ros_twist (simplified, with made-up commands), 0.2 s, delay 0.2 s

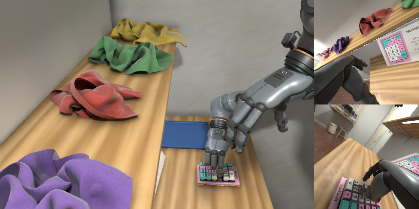R 402 -276 51, 10 18 -98, 64 74 20, 8, tips 18 30 123, 25 65 125, 6 43 74, -13 40 66. L 496 1 393, 0 0 -100, -100 0 0, 96, tips 17 13 122, 29 -106 123, 6 -107 125, -18 -107 121. Camera 825 400 715, -27 -84 -47, -95 32 -3

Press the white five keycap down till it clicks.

right_twist: {linear: {x: 0.001, y: -0.011, z: 0.093}, angular: {x: -0.01, y: 0.00, z: -0.03}}
right_gripper: {position: 0.011}
right_thumb: {thumb_x: -0.006, thumb_y: -0.004, thumb_z: -0.001}
right_index: {index_x: 0.000, index_y: 0.000, index_z: 0.000}
right_middle: {middle_x: 0.000, middle_y: 0.000, middle_z: 0.000}
right_ring: {ring_x: 0.000, ring_y: 0.000, ring_z: 0.000}
left_twist: {linear: {x: 0.002, y: 0.006, z: 0.000}, angular: {x: 0.00, y: 0.00, z: 0.01}}
left_gripper: {position: 0.096}
left_thumb: {thumb_x: 0.000, thumb_y: 0.000, thumb_z: 0.000}
left_index: {index_x: 0.000, index_y: 0.000, index_z: 0.000}
left_middle: {middle_x: 0.000, middle_y: 0.000, middle_z: 0.000}
left_ring: {ring_x: 0.000, ring_y: 0.000, ring_z: 0.000}
